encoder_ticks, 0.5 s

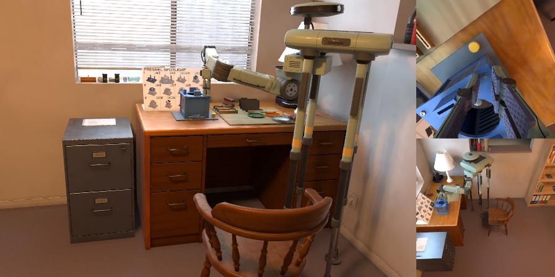R joints -46 103 78 101 75 99 114, 712 -57 165, 0 0 -100, -13 99 0, 19. Torso joints 603. Base. Camera -252 1900 576, 41 -86 -31, -89 -45 5
1530,3215,2939,3199,2905,3173,3347,19,603,0,0,2048

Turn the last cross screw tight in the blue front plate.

1534,3229,2923,3196,2888,3186,3346,19,603,0,0,2048
